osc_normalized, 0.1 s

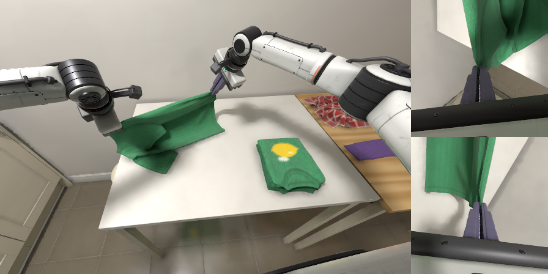R 732 -179 169, 50 19 -84, 79 30 54, 3. L 595 190 168, 51 19 -84, -79 -29 -54, 4. Base. Head -12 47. Camera 148 -16 537, 67 -14 -73, -21 -98 0

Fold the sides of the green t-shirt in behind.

[0.002, 0.001, -0.001, 0.000, 0.000, 0.000, 0.99, 0.003, -0.001, -0.004, 0.000, 0.000, 0.000, 1.00, 0.000, 0.000, 0.000, 0.000, 0.000]
